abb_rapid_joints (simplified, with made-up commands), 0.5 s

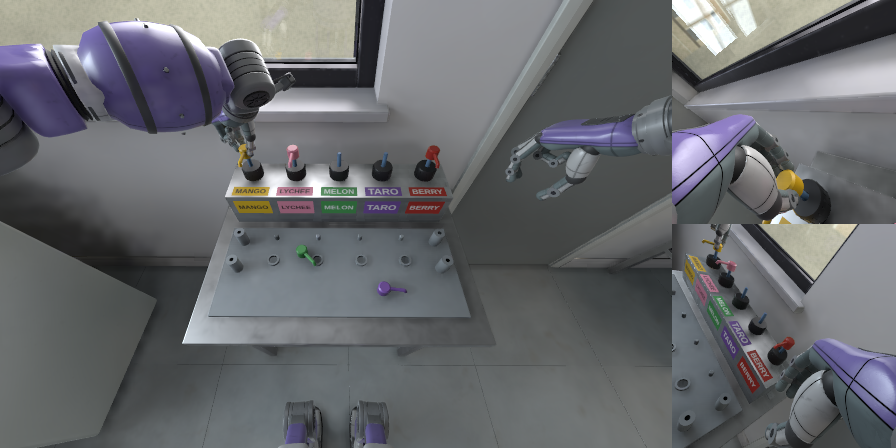R joints 129 89 -103 116 92 -54 -4, 450 -337 252, 0 -1 -100, 87 49 0, 38, tips 15 20 124, 24 73 126, 6 73 125, -10 41 66. L joints 117 33 -103 85 54 -90 108, 621 215 196, 3 4 -100, -61 -79 -5, 19, tips 15 -30 124, 23 -65 125, 6 -64 125, -10 -42 56. Torso joints 435. Base. Head 0 55. Camera 157 0 547, 57 0 -82, 0 -100 0
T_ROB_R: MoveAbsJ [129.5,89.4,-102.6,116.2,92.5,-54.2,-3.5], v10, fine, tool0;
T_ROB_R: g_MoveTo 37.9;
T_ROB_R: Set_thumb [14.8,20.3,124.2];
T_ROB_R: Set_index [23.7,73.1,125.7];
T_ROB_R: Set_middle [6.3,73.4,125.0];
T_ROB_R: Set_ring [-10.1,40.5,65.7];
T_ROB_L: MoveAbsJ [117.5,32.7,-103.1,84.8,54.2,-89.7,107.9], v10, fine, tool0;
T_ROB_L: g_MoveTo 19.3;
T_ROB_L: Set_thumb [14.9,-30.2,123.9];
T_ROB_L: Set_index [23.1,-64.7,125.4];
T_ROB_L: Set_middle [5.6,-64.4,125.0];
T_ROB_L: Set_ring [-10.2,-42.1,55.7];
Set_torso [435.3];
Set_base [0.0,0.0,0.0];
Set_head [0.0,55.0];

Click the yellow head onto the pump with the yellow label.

T_ROB_R: MoveAbsJ [129.4,89.4,-102.6,116.2,92.5,-54.2,-3.5], v10, fine, tool0;
T_ROB_R: g_MoveTo 38.3;
T_ROB_R: Set_thumb [14.7,20.4,124.2];
T_ROB_R: Set_index [23.7,73.8,125.7];
T_ROB_R: Set_middle [5.6,72.7,125.0];
T_ROB_R: Set_ring [-10.1,40.6,65.0];
T_ROB_L: MoveAbsJ [117.2,32.6,-103.1,84.7,54.1,-89.5,108.0], v10, fine, tool0;
T_ROB_L: g_MoveTo 4.3;
T_ROB_L: Set_thumb [16.4,-45.2,118.9];
T_ROB_L: Set_index [22.6,-56.7,122.9];
T_ROB_L: Set_middle [5.6,-56.9,122.0];
T_ROB_L: Set_ring [-10.2,-42.6,55.6];
Set_base [-0.1,-0.2,0.0];
Set_head [-0.1,55.0];
